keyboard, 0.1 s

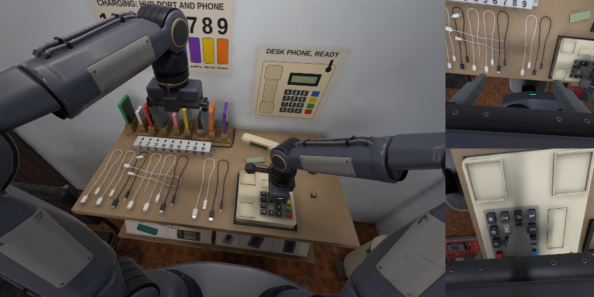R 161 595 309, 0 100 0, 12 0 99, 0. L -103 345 383, 0 100 0, 99 0 -12, 110. Base. Camera 1511, 0 75 66, 100 0 0

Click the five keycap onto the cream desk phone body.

R> d16 r6 w4 z12
